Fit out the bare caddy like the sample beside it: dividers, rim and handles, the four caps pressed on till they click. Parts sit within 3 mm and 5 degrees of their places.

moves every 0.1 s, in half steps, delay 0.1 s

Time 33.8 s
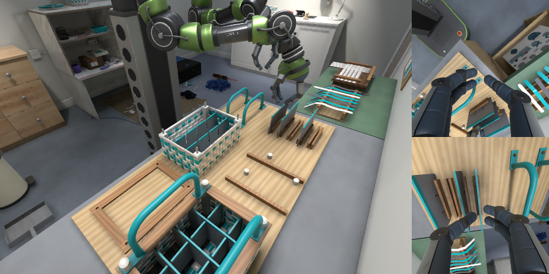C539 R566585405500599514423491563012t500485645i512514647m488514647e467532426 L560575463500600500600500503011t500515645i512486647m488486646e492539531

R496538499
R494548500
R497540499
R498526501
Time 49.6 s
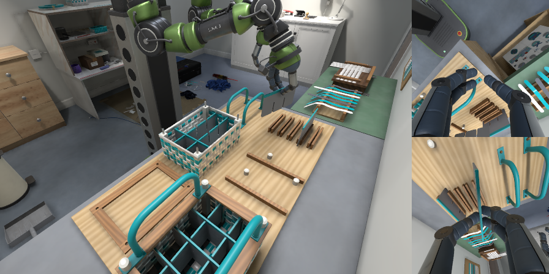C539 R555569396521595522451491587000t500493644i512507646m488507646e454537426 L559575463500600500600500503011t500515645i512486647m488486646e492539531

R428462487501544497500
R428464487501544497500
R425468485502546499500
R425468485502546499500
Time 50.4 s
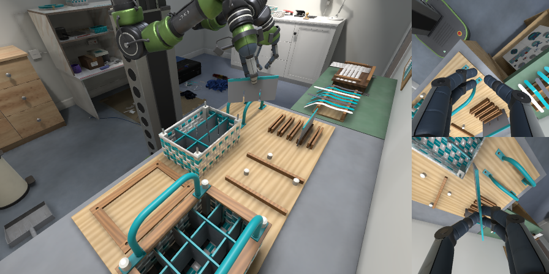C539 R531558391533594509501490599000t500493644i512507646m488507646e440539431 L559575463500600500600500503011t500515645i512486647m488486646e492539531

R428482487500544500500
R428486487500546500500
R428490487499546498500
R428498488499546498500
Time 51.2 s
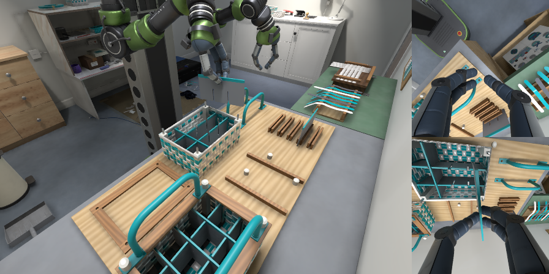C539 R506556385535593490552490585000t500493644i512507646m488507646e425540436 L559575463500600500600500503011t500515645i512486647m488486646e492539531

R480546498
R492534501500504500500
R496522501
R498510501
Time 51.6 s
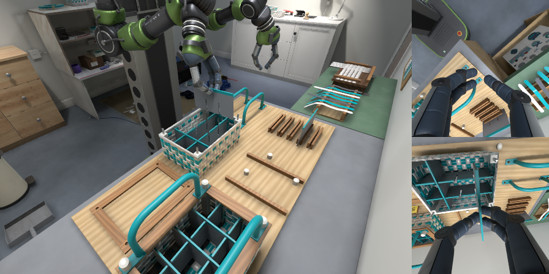C539 R502564384534593486561489578000t500493644i512507646m488507646e420539439 L559575463500600500600500503011t500515645i512486647m488486646e492539531

hold
hold
hold
R499504503
R499510503
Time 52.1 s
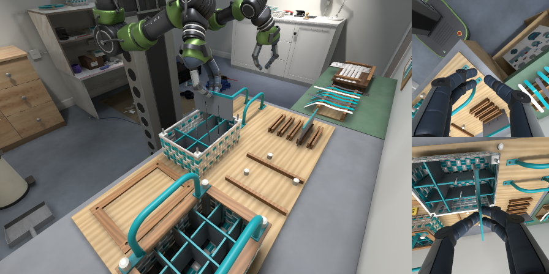C539 R502565384533593486562489578000t500493644i512507646m488507646e419539439 L559575463500600500600500503011t500515645i512486647m488486646e492539531

R499518503
R497522503
R495522504
R493518504t500512495i500488495m500488495
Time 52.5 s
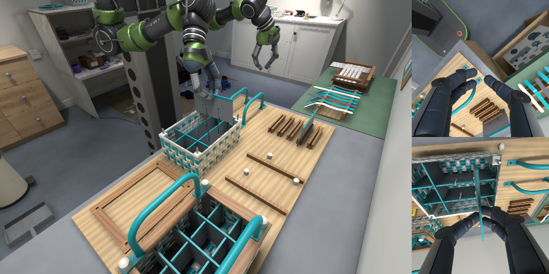C539 R502568384533593486561489578000t500493644i512507646m488507646e418539439 L559575463500600500600500503011t500515645i512486647m488486646e492539531

R492510507
R492504507
R496502506501498502500
R498502501504498505500
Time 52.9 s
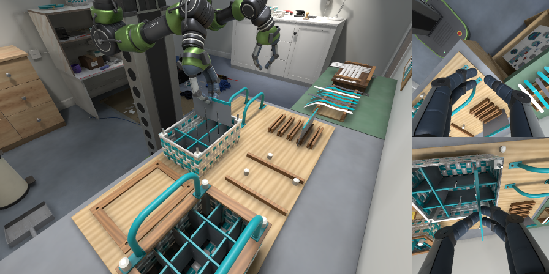C539 R501571385533593486561489578000t500492645i512507646m488507646e416539440 L559575463500600500600500503011t500515645i512486647m488486646e492539531

R502506499505500509500
R505508496507500508500
R505514496507500508500
R503518497
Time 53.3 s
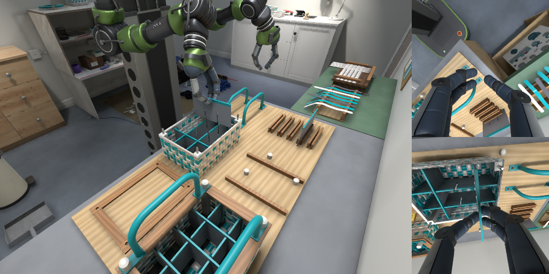C539 R501572385529595489561490578000t500492645i512507646m488507646e420539439 L559575463500600500600500503011t500515645i512486647m488486646e492539531

R501526497
R500534500501500502500
R500542500
R500550500
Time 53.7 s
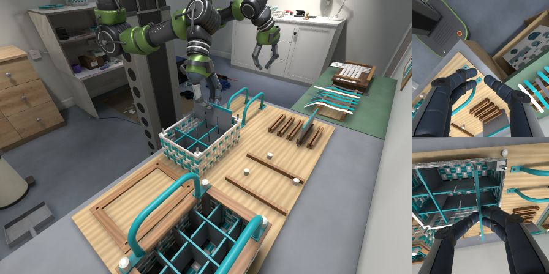C539 R502576384527596491562490578000t500492645i512507646m488507646e421539438 L559575463500600500600500503011t500515645i512486647m488486646e492539531

R498556501
R498558501
R498556501
R498548501
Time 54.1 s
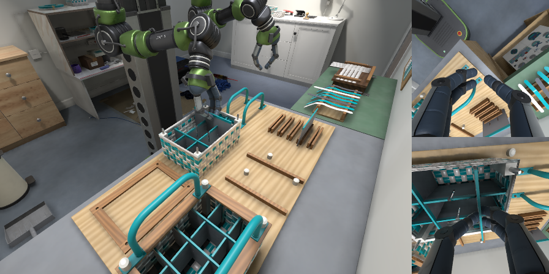C539 R502587384527596491562490578000t500492645i512507646m488507646e420539439 L559575463500600500600500503011t500515645i512486647m488486646e492539531

R499532503
R499518503
hold
hold
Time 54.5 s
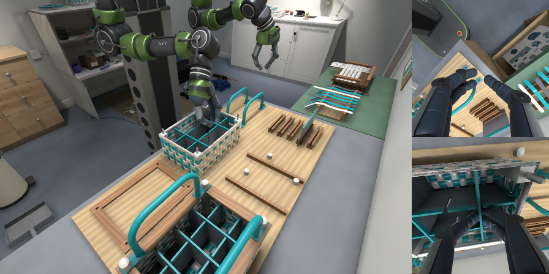C539 R502593384527596491562490578000t500492645i512507646m488507646e419539439 L559575463500600500600500503011t500515645i512486647m488486646e492539531

R498502501
L498500501
hold
Rt500510495i500491496m500491496
Rt500503499i500497499m500497499
Rt500499500i500501500m500501500
Rt500498500i500502500m500502500
Rt500497500i500503500m500503500
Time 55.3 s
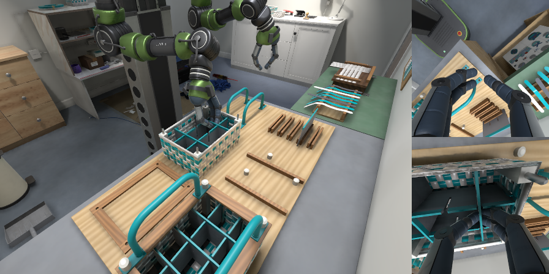C539 R502593384527596491562490578001t500490645i512508646m488508646e419539439 L559575463500600500600500503011t500515645i512486647m488486646e492539531

Rt500496500i500504500m500504500
hold
Rt500497500i500503500m500503500
Ri500502500m500502500
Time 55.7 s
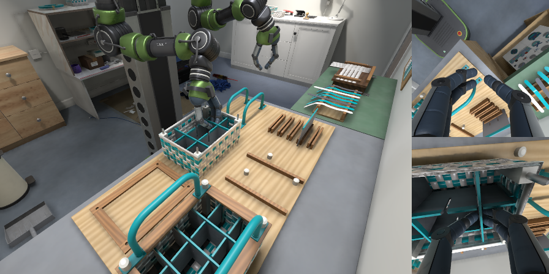C539 R502593384527596491562490578008t500487645i512512646m488512646e419539439 L559575463500600500600500503011t500515645i512486647m488486646e492539531

Ri500502500
Rt500499500m500501500
hold
R499494503
R499472503
R504448501500498500500
R527426497500486500500
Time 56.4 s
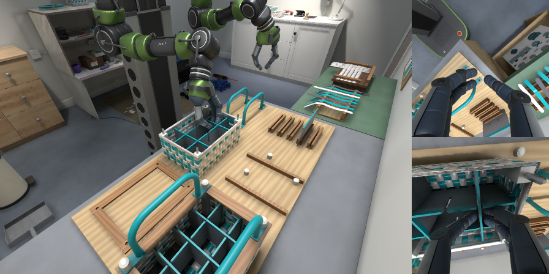C539 R502592384527596491562490578011t500485645i512514646m488513646e419539439 L559575463500600500600500503011t500515645i512486647m488486646e492539531

R555416494501470502500
R587422494501452504500
R608434495501442504500
R621454497501434504500
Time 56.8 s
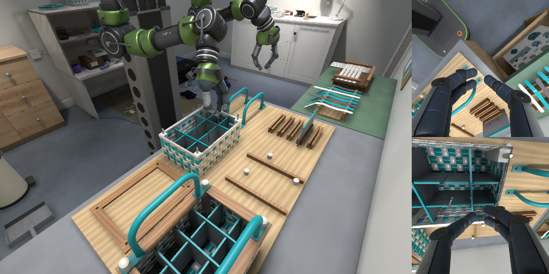C539 R510579383527596496549490586011t500485645i512514646m488513646e426540436 L559575463500600500600500503011t500515645i512486647m488486646e492539531

R628466498501430504500
R630478502499428503500
R630486504499428503500
R631494506498428501500
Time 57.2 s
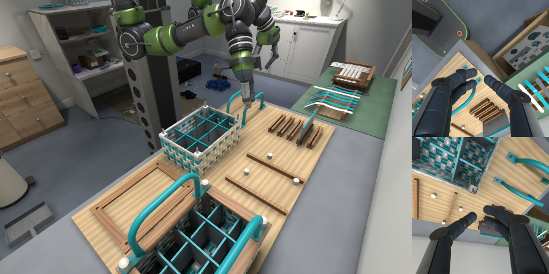C539 R535572383523597508505490599011t500485645i512514646m488513646e448538427 L559575463500600500600500503011t500515645i512486647m488486646e492539531

R632500510498428501500
R633508512497428499500
R632516514497430499500
R630524515499430498500
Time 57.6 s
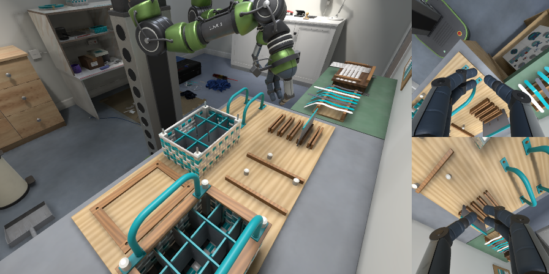C539 R559572385516597516462491592011t500485645i512514646m488513646e466532421 L559575463500600500600500503011t500515645i512486647m488486646e492539531

R624530517500434500500
R609536516500442500500
R589542514499454498500
R556544508501470497500
